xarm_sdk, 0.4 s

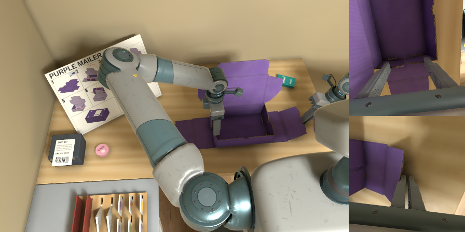R 519 -272 24, 0 37 -93, 1 -93 -37, 7. L 511 117 85, -3 -7 -100, -100 -1 3, 86. Base. Camera -111 297 1081, 56 -2 -83, -8 -100 -3
right.set_servo_cartesian([519.4, -272.0, 24.3, -158.1, 0.1, 0.4])
right.set_gripper_position(46)
left.set_servo_cartesian([511.4, 116.7, 85.4, 178.4, -3.9, -89.5])
left.set_gripper_position(572)
base.move(0.0, 0.0, 0.0)

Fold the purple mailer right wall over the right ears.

right.set_servo_cartesian([519.1, -198.7, 71.3, -158.0, 0.1, 0.5])
right.set_gripper_position(179)
left.set_servo_cartesian([510.8, 117.0, 78.4, 178.6, -3.9, -89.5])
left.set_gripper_position(578)
